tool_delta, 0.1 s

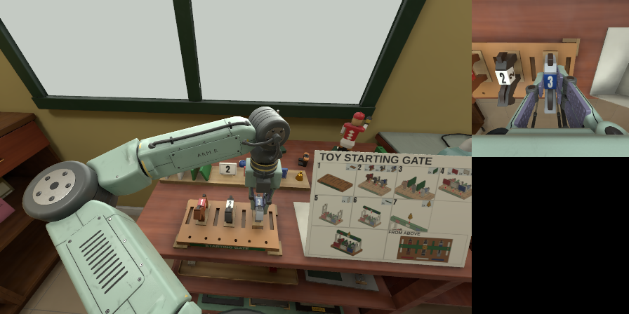R 66 439 338, 0 100 0, 100 0 -7, 19. Base. Camera 529, 0 62 78, 100 0 0

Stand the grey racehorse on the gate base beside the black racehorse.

R500500505500500500481 B500500500
